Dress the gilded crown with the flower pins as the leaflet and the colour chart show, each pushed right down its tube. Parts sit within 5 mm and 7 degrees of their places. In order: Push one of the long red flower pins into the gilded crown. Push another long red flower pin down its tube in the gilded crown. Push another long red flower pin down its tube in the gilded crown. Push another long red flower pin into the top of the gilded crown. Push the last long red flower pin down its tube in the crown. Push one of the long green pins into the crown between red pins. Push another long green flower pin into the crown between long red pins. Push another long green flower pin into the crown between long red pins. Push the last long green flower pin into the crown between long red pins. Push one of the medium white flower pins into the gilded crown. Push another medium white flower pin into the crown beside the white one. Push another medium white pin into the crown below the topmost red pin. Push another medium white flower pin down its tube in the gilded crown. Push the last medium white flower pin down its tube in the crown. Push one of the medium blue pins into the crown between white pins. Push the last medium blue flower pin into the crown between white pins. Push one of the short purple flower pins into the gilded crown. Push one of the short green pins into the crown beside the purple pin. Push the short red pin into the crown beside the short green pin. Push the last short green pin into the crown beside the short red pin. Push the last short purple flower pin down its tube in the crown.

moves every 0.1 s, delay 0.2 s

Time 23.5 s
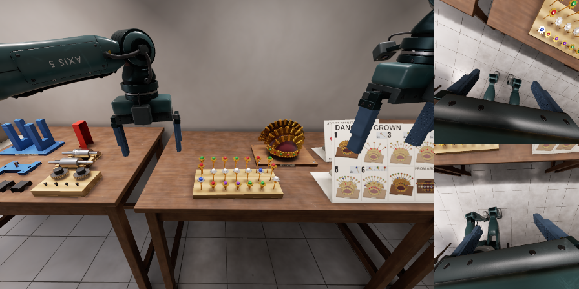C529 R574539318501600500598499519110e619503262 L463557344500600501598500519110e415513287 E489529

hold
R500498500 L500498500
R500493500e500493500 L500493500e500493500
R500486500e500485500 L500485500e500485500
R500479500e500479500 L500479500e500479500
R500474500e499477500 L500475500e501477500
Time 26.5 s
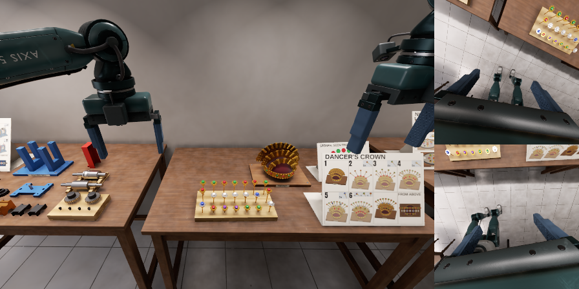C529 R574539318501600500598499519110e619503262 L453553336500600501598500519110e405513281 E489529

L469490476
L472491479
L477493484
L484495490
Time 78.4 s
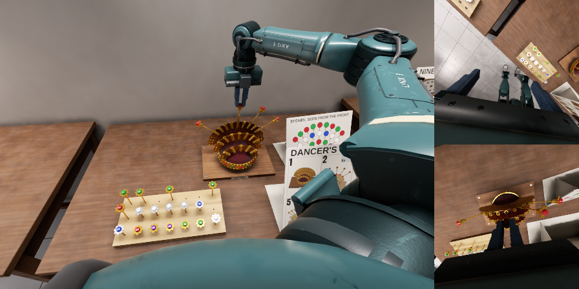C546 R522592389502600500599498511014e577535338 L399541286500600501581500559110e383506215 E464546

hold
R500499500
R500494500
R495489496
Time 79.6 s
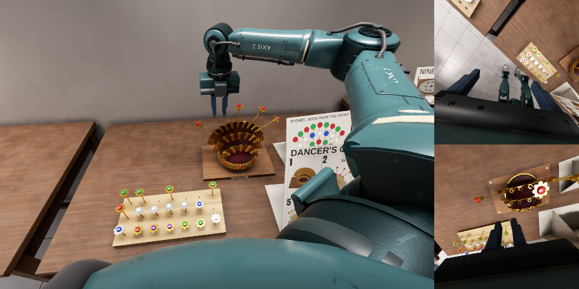C546 R501590372502600500599498511021e570533341 L399541286500600501581500558110e383506215 E464546

R459516466
R459517466499499501500
R459520466
R460521469
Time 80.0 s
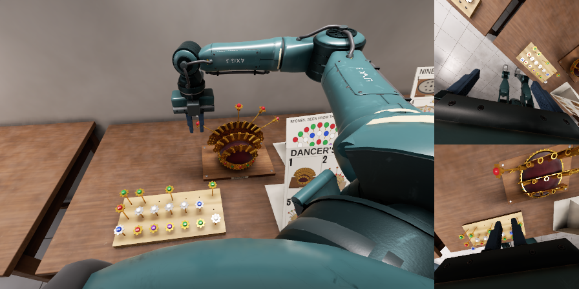C546 R483596357502600500599498511021e558534344 L399541286500600501581500559110e383506215 E464546

R460522469
R461522469
R460522468500499501500
R460521468
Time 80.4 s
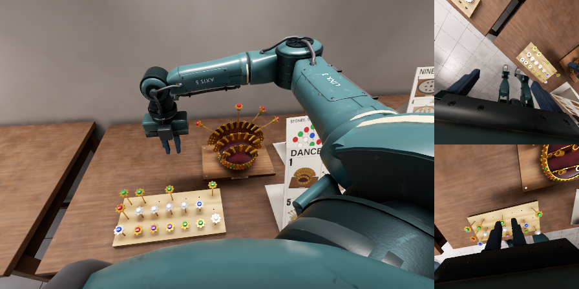C546 R466606343502600500599498512021e542538345 L399541286500600501581500559110e383506215 E464546

R460521468
R460520468
R459519467
R460518468500500501500
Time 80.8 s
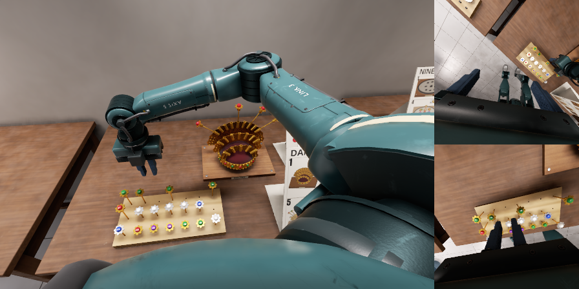C546 R448615330501600500599499513021e523544342 L399541286500600501581500559110e383506215 E464546

R464517470
R471514476
R479511484
R487508490
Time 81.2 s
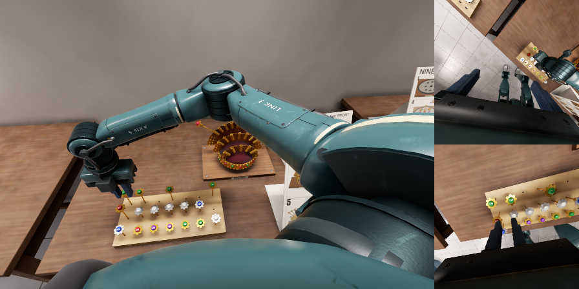C546 R432622317501600500599499513021e506550334 L399541286500600501581500559110e383506215 E464546

R494505495
hold
R499500500
hold
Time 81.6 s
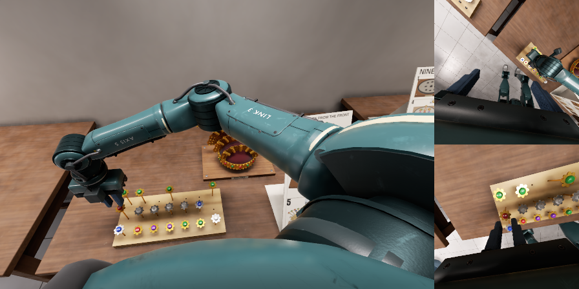C546 R427625313500600500599500513021e499553329 L399541286500600501581500558110e383506215 E464546

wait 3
R499505503
R498511505
R499515503
R500515500
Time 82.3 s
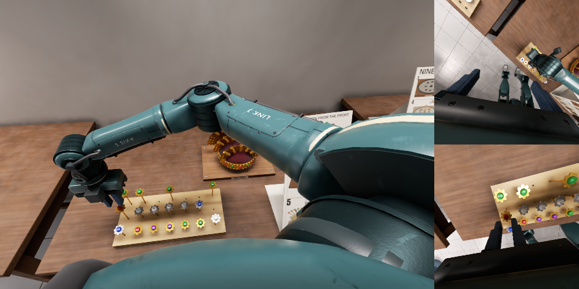C546 R427627314500600500599500513021e499553329 L399541286500600501581500559110e383506215 E464546

R500513499500499500500
R500510500
R500508500
R500505500
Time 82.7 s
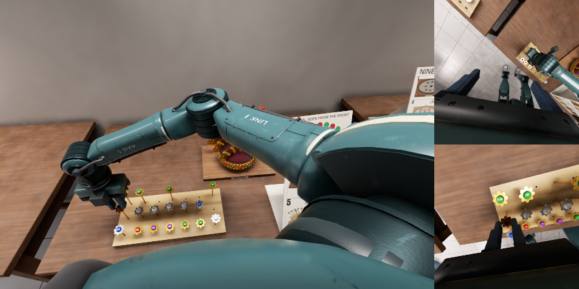C546 R427632314500600500599500514021e498556327 L399541286500600501581500559110e383506215 E464546

R500502500
hold
R500502501
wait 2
R500502500500500500479
hold
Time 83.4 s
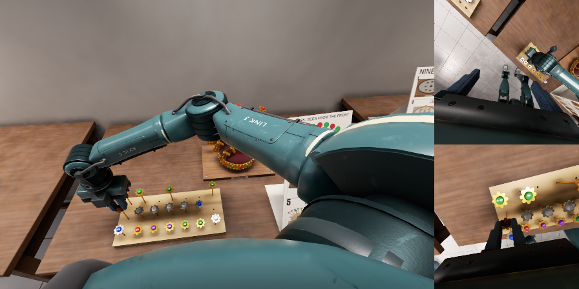C546 R427634314500600500599500514021e498557327 L399541286500600501581500559110e383506215 E464546

hold
hold
R500501500
R500496500
R500489500
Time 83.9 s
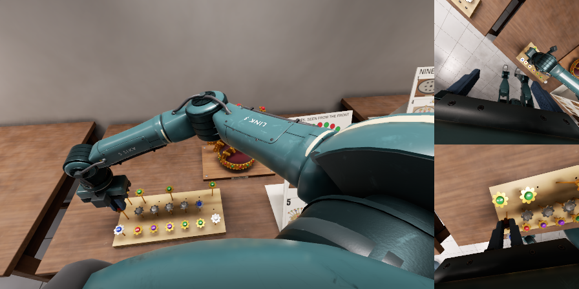C546 R427634314500600500599500514014e498557327 L399541286500600501581500559110e383506215 E464546

R500476501
R502467501
R510458505500500499500e510473513
R519453511500500498500
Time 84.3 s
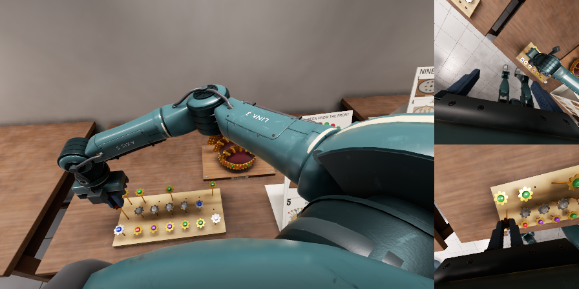C546 R427627314500600500599500514014e498555328 L399541286500600501581500559110e383506215 E464546

R528455518500500496500
R534461523500500495500
R537467529500500493500
R538471534501500492500
